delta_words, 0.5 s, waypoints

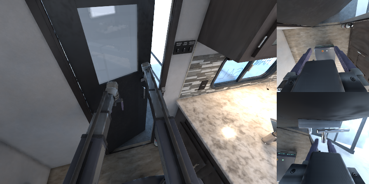R 106 691 904, 19 93 31, 84 -32 44, 31. L -169 707 571, 0 100 0, 97 0 24, 80. Camera 1771, 0 67 74, 100 0 0

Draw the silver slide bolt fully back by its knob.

R left 8 away 17 tipaway 0 close 2 L right 0
